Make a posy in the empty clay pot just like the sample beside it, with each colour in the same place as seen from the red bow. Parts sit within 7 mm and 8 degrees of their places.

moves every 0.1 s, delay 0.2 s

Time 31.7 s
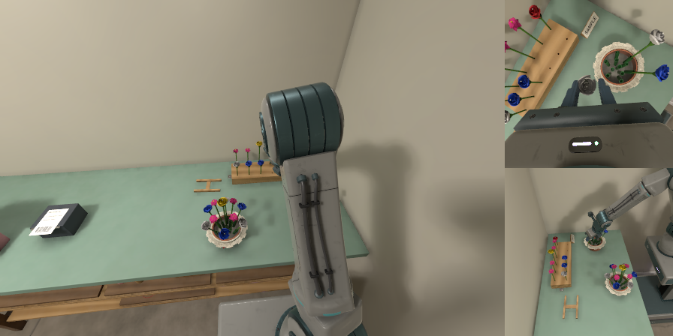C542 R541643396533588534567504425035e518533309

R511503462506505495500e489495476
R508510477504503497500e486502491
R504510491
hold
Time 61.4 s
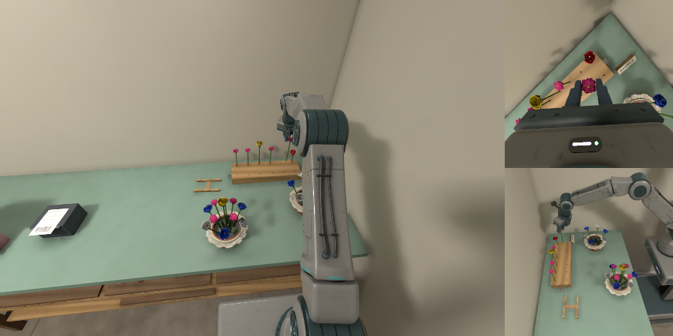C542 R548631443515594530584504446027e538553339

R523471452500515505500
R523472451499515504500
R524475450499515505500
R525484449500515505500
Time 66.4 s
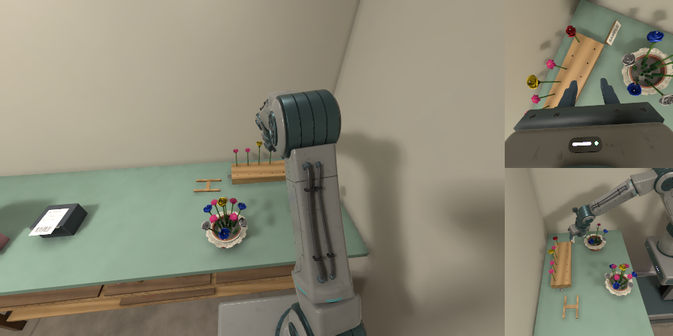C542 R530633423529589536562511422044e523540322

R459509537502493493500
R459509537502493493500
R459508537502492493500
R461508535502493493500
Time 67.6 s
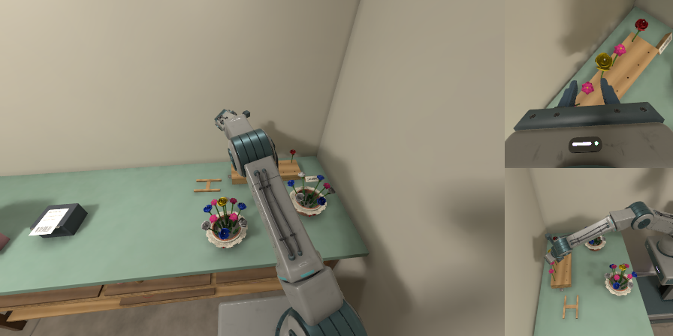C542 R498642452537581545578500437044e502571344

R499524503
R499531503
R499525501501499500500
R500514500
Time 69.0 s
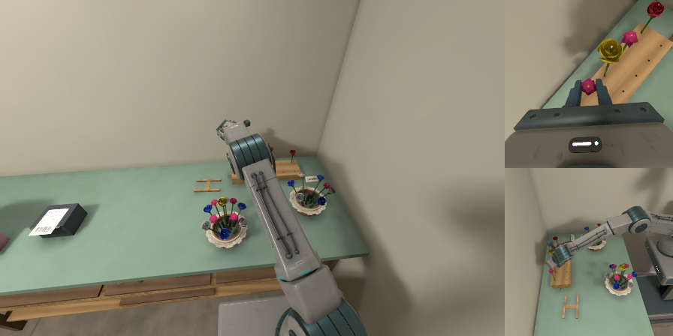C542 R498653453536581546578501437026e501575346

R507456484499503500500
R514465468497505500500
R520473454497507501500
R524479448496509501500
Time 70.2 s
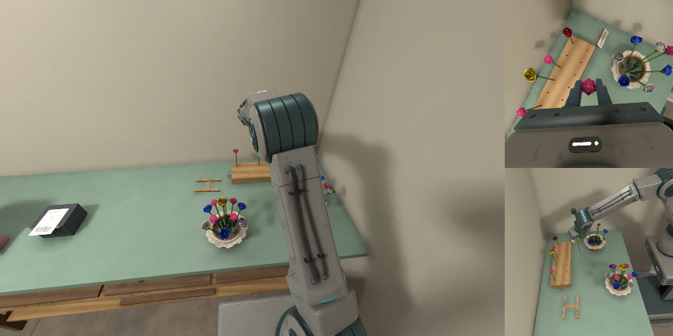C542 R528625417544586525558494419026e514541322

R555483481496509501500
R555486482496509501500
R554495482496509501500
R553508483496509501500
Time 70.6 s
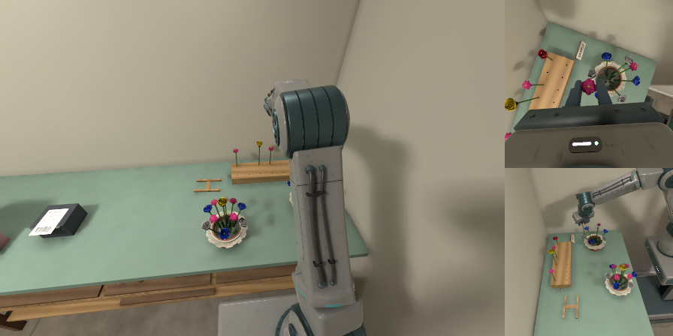C542 R551618410545588515548490413026e523537318

R542526486497507501500
R529539490498505500500
R515541495
R506535499499501500500
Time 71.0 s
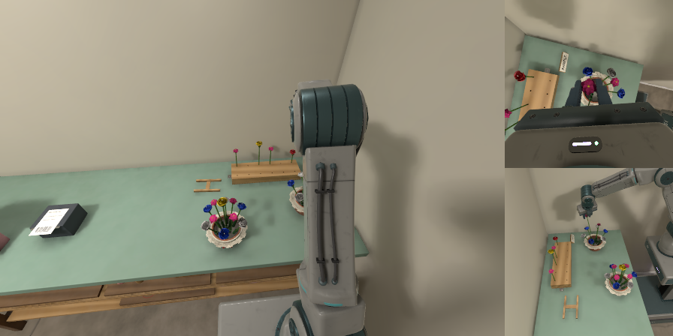C542 R569623403544590505538487409026e530536319

R502521500
hold
hold
hold
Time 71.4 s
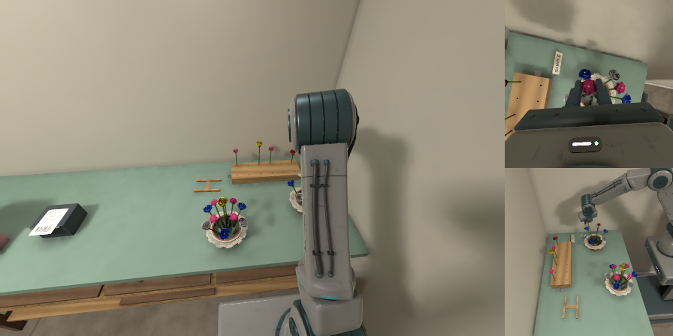C542 R572635403544590503537485408026e530540324

hold
R499506498
R499511496501500500500
R498516495
R498517496
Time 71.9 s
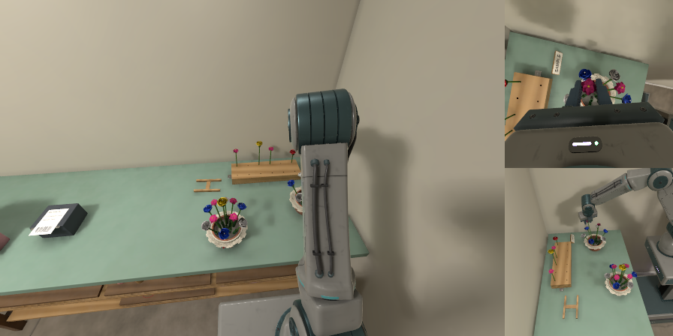C542 R572636402544590504537485408026e530540324

R497518496
R498517496
R499511497
hold
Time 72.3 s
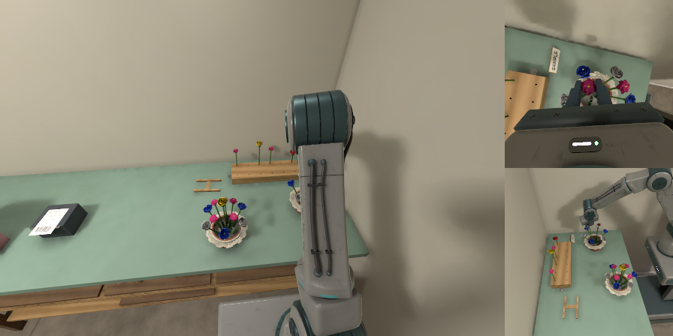C542 R572642401544590505537486408026e529541326

R500501500
hold
hold
R500501500500500501518
hold
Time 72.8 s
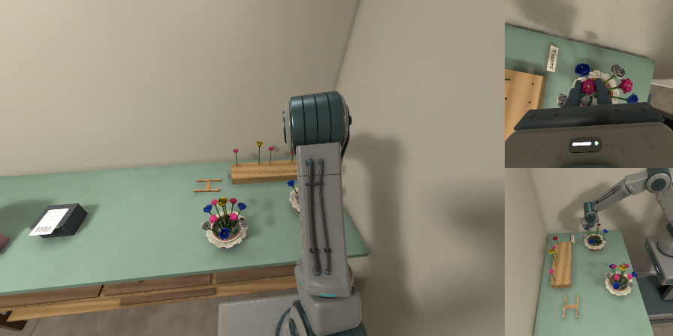C542 R571645400544590504537486408026e529542326

hold
hold
hold
hold
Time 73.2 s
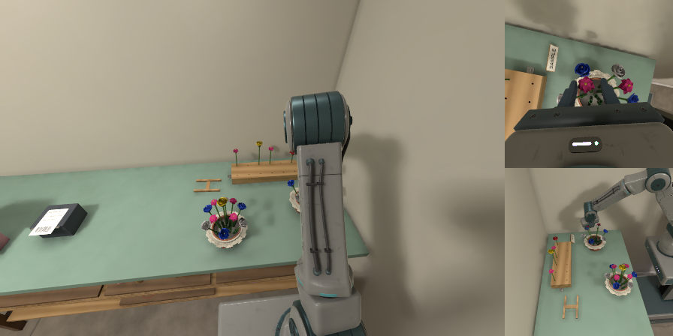C542 R571645400544590504537487408044e529542326

R497484503
R492471507500497500500
R478473515501491500500
R464489522501485501500
R455499527502482501500
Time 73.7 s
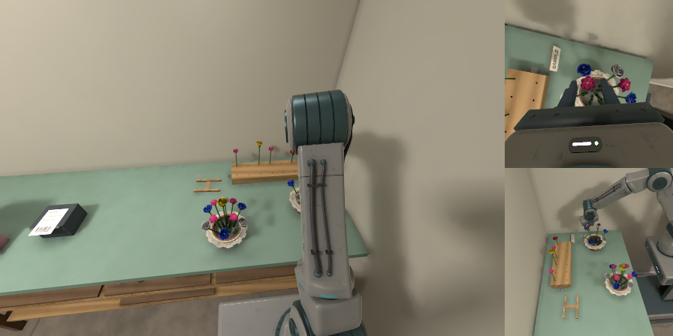C542 R570640401543590505538487408044e529540324

R455501527502481501500
R455501526502480501500
R454502527502480502500
R453502527502480502500
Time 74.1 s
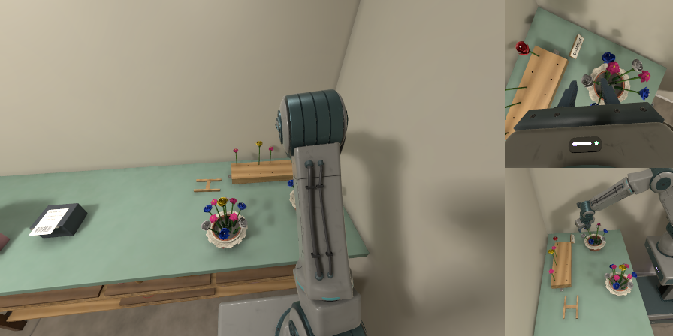C542 R554637411540590517558489419044e526540324

R453502527502480502500
R453501526502480501500
R454502526502481501500e498509511
R454501526502481502500e499510512
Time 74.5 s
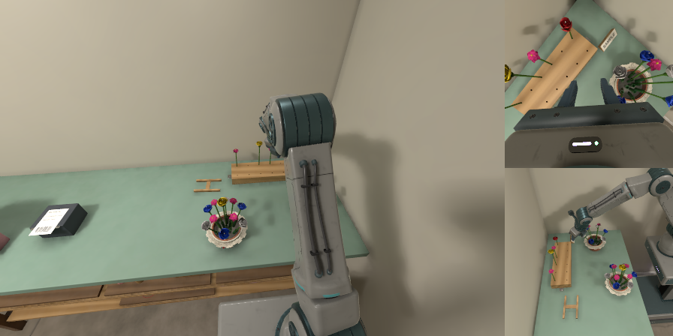C542 R535638421532591529578492438044e523543327

R455502526502481502500e498512513
R453501526503480502500
R452502526503480502500
R453501526502480502500
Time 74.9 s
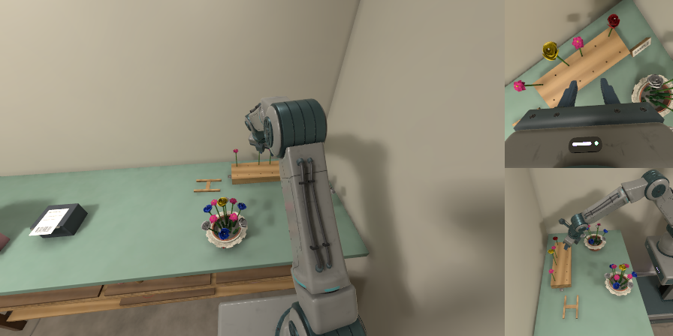C542 R517639432521590538592495461044e521547331

R454502526502480501500
R453501525502481501500
R454501524502481502500
R463505519502485502500
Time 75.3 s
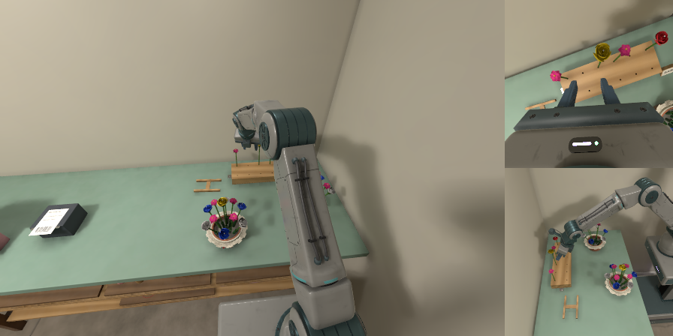C542 R498639442508589544599498487044e519554338

R475510514502489501500
R487508506
R495503502
hold
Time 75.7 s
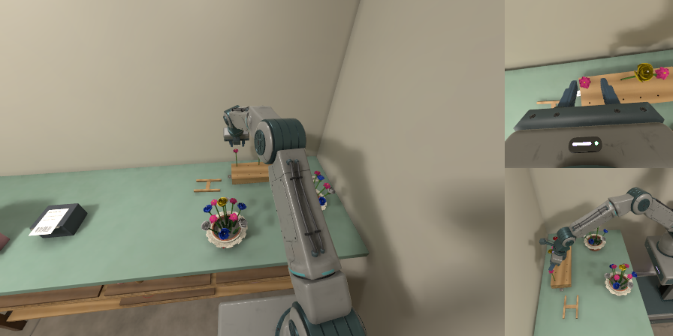C542 R483642450497588546600499508044e517563344

hold
hold
R500512501500499501500
R499524501
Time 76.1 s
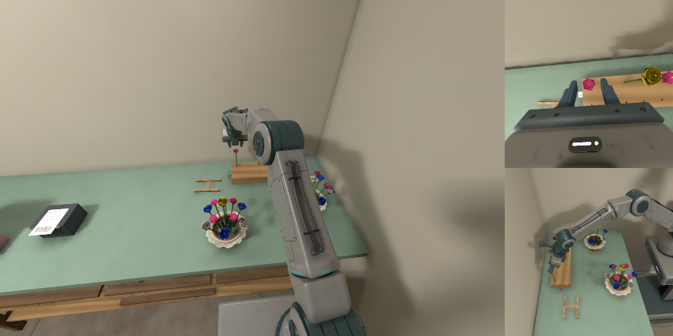C542 R481642451496588547599499510044e517564345

R499531501
R499526501
R500514500
R501506500
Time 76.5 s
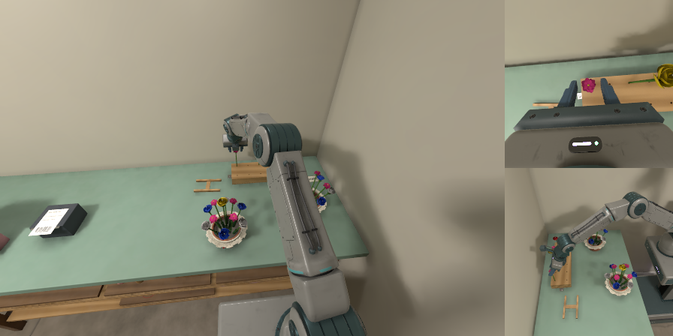C542 R481651451495588547599500511044e517567347

hold
R501499500500500500479
hold
hold
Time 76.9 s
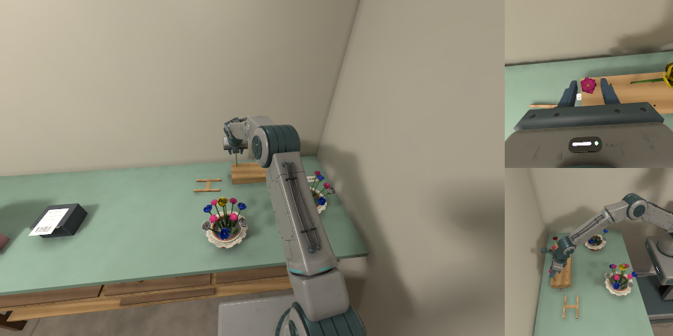C542 R481654451495588547599500511044e516568348

hold
hold
R500500500
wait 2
R500482499500500500504
R502465498500499500500
R510454490500495499500
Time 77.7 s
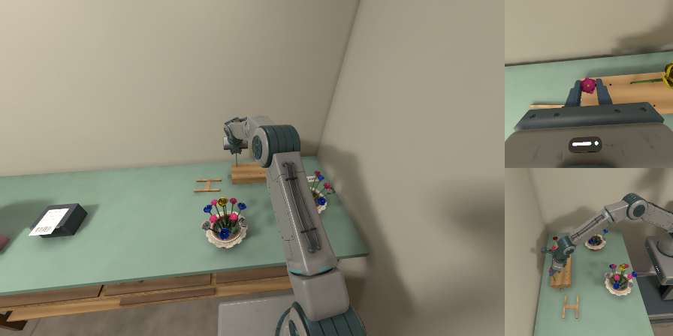C542 R481654451495588547599500511027e516568348

R520460480500490498500
R530468470501485497500
R534474465501482497500
R537477463501480496500
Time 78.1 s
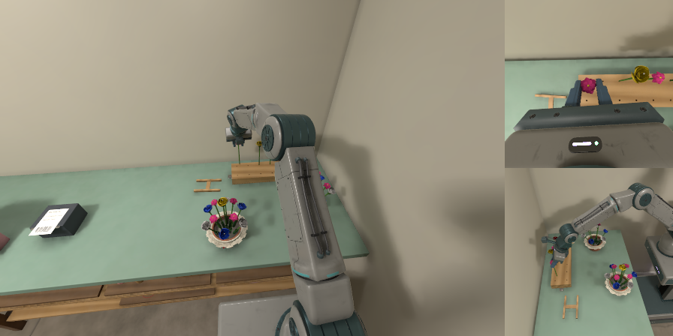C542 R486637446492588547598498520027e522559342

R537478463501480496500e545470468
R537478462501480496500
R537479462501481496500
R537479463501481496500
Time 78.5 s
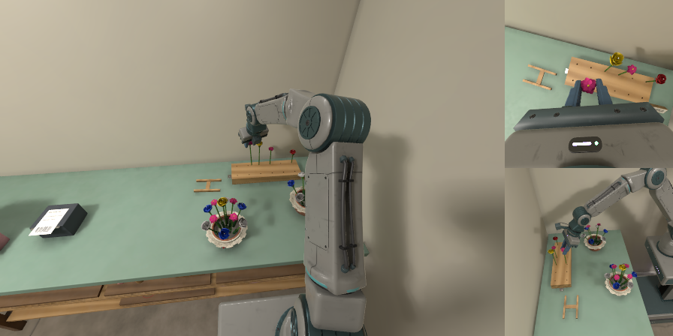C542 R501628431484587546589493545027e538544330

R537479463501480496500
R537478463501480497500
R537479462500480497500
R537481462500480496500
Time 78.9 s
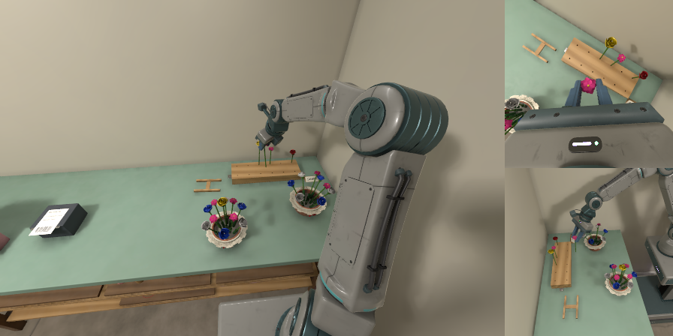C542 R516619417477587543573487567027e552535315

R538483462501480496500e522492463
R539487462501480497500
R540491461501480497500
R541497460500480497500
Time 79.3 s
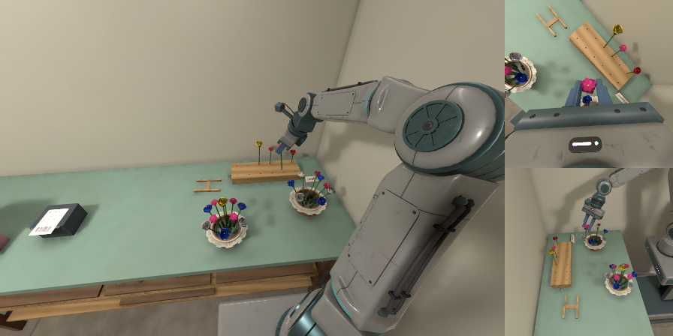C542 R531611401471588537552482583027e562530299

R540503460500481496500
R538514463501482497500
R534527468501484498500
R524541478500489499500
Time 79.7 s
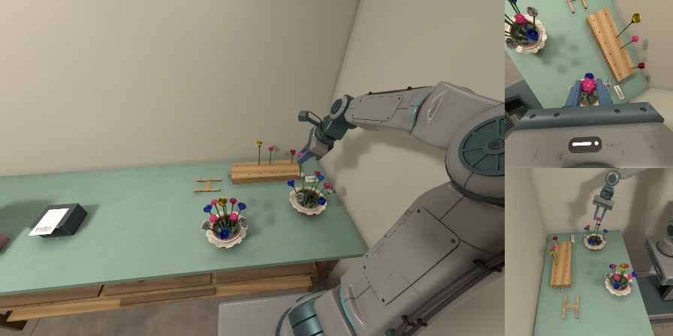C542 R547610386466589530528479594027e568529286

R514549488500494499500
R504547496
R502538499
R501521500
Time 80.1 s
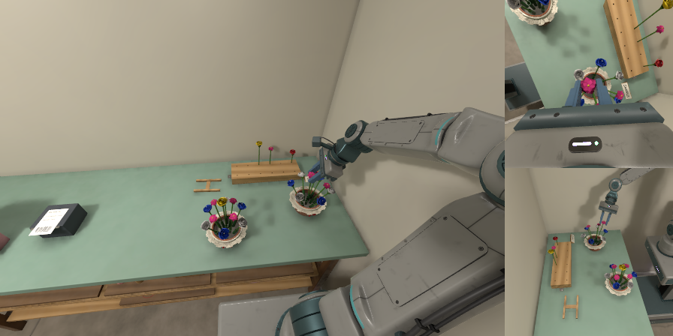C542 R555627378464589526514478596027e578532283

hold
R500500500
hold
hold
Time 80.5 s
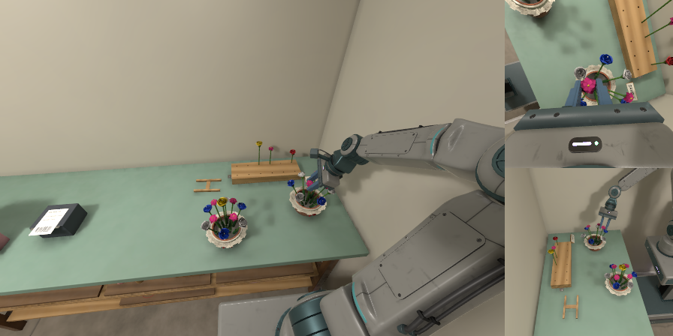C542 R555635377464590526514478596027e582536287

R499504503500500499500
R498510506
R499515507
R502518506
R503518504
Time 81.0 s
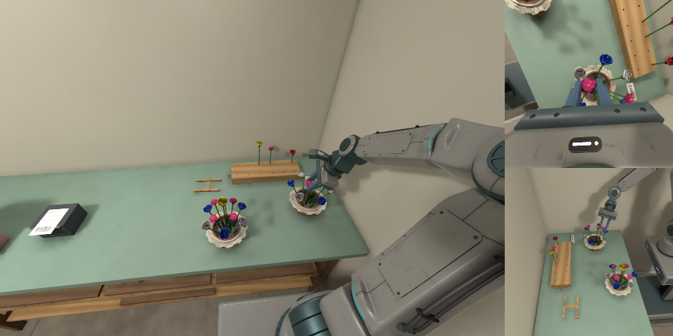C542 R555637379465590526514478596027e583536289

R502517504
R501511503
hold
R501502500
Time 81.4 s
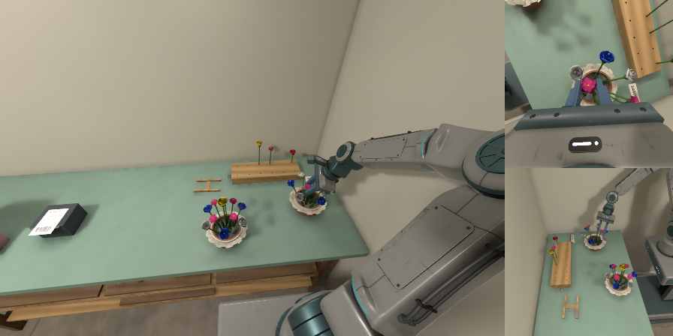C542 R555644380465590526514478596027e586539294

hold
hold
R500502500500500499517
hold
R500501501
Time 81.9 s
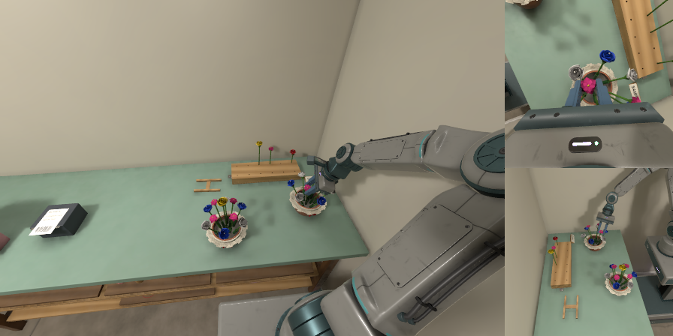C542 R555645381465590526514478596027e586540295

hold
hold
hold
R498484498500501500500
R496471500500502501500
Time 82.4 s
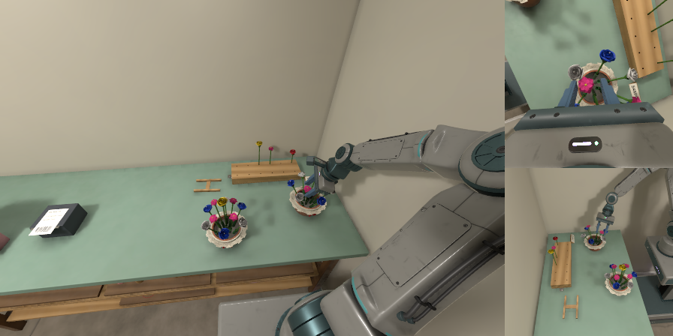C542 R555645381465590526514478596044e586540295

R490469515499505502500
R485479535498507503500
R480486549497509503500
R480488551497510503500
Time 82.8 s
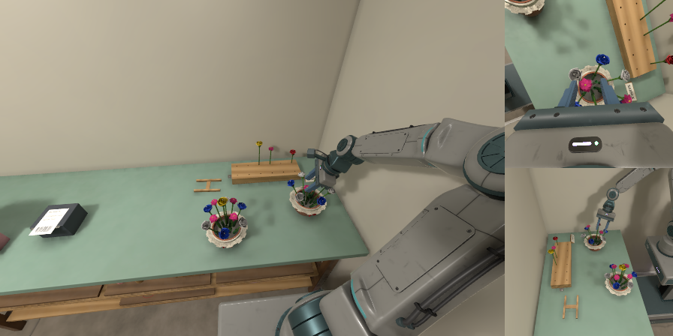C542 R554636383465590527517478596044e582537293

R479489551497510504500
R480492552497510504500
R480496552497510504500
R479499552497511503500
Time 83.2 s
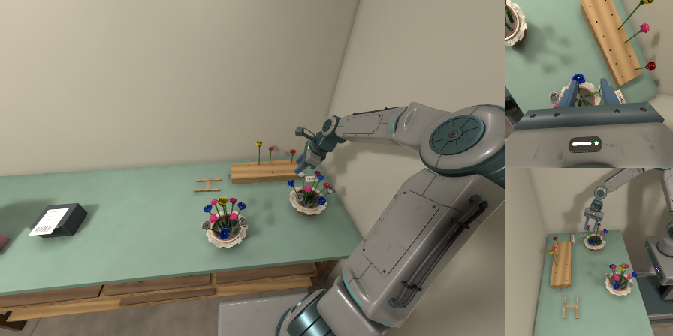C542 R546631402465589527530484594044e579541307

R480503552497511503500
R480507552497510504500
R481510551498510504500
R481513551498510504500
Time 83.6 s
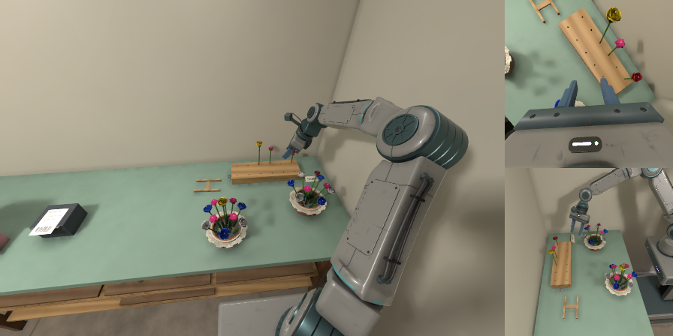C542 R538631423464589527544490589044e573549324

R480514551498511503500
R481515548497510503500
R486516538498508503500
R491516526499505502500
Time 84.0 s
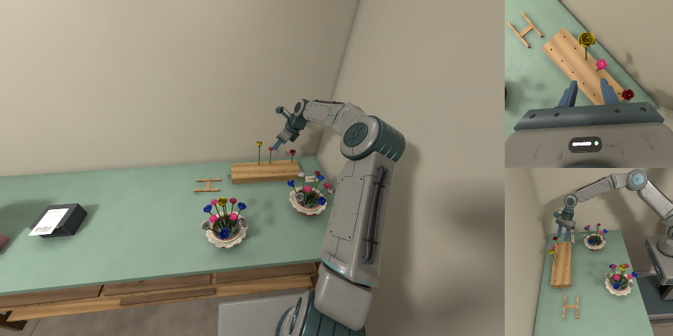C542 R530636443463589528556497583044e565563341

R497511513
R499504504501501500500
hold
hold
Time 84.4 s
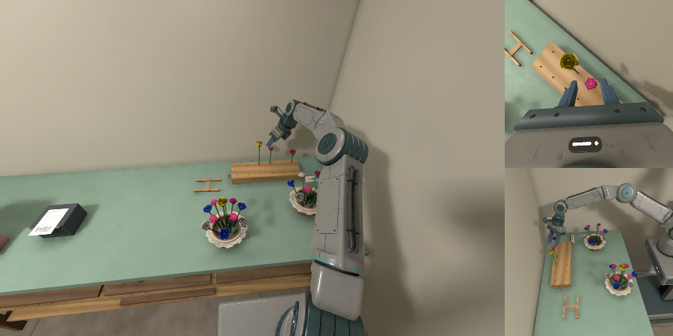C542 R525642455463589529562500578044e558575351

hold
R500512502
R500524503
R500530502
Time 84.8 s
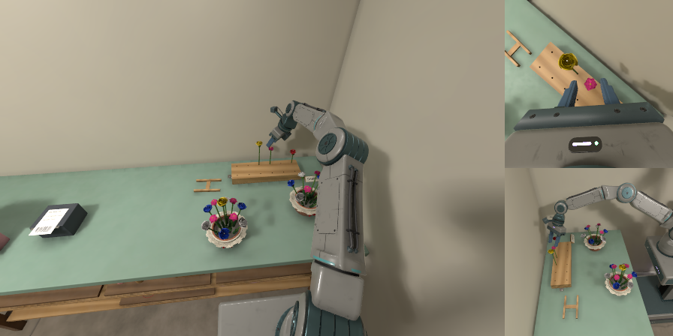C542 R525642455464588530563500578044e558574351

R500525501
R501514499
R500506500
hold
